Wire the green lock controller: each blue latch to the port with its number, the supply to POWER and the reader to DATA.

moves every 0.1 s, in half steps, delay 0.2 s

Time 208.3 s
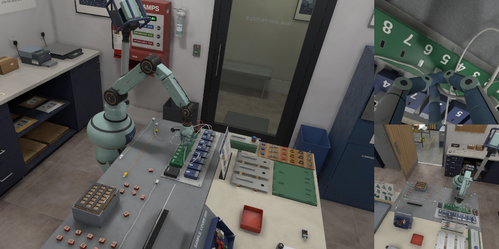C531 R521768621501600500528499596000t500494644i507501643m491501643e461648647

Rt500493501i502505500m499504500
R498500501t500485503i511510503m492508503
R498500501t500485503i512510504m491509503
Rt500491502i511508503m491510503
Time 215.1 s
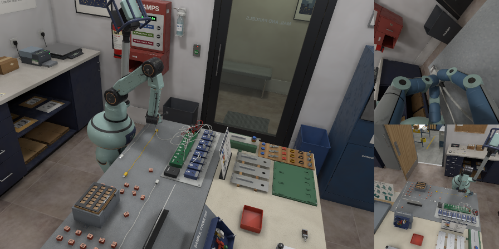C531 R467767697504551586498586449004t500496641i513502645m487503645e461649646

R549426472477502504500m530490479
R565432462471504506500
R581450453467506507500
R590468449464506507500
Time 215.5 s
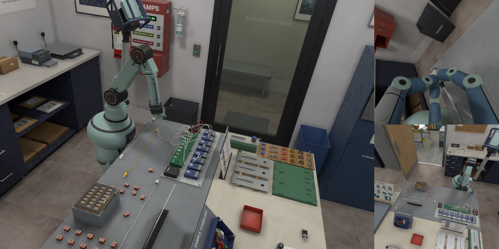C531 R476753691504565576494576436004t500496641i513502645m487503645e442633657

R593484446461506506500t500509494i469491478m530490478
R596492446458506509500
R594496448455506509500
R596498446454506507500t500509495m531490478
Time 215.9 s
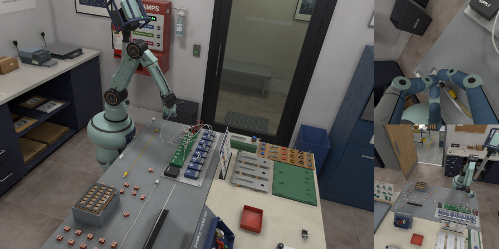C531 R496748679501584555488554417004t500496641i513503645m487503645e440631661

R594498448454506507500
R596500446454508507500
R594502448454508507500
R593502446455506509500
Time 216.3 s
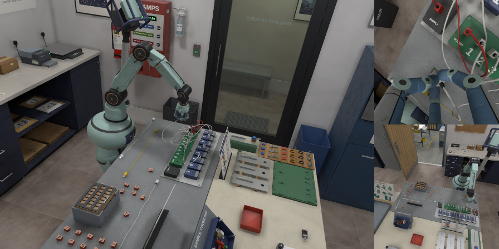C531 R517748666498597523481522404004t500496641i513503645m487503645e450636663

R593504446455506509500
R594506448457504507500i468491478
R591508447461504506500t500508495
R589512447465504505500
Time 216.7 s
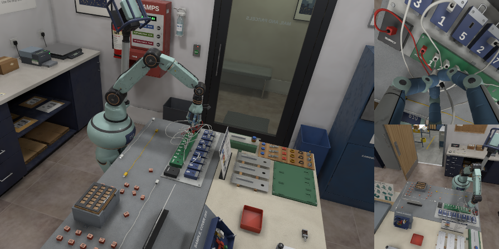C531 R537748653492599491477490403004t500496641i513503645m487503645e465647666

R580532452470504504500m532491477
R565554462474502506500
R536568478483502504500i468491477
R512570493491500502500t500512492i471488480m528487480
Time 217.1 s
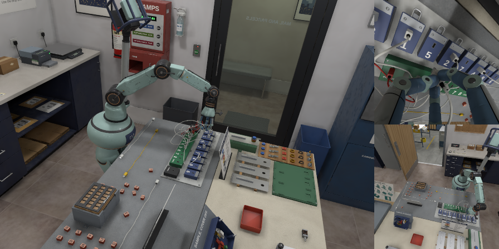C531 R553752643488595472474470408004t500496641i513503645m487503645e477661666

R499554498
R497536500
R497518500
hold
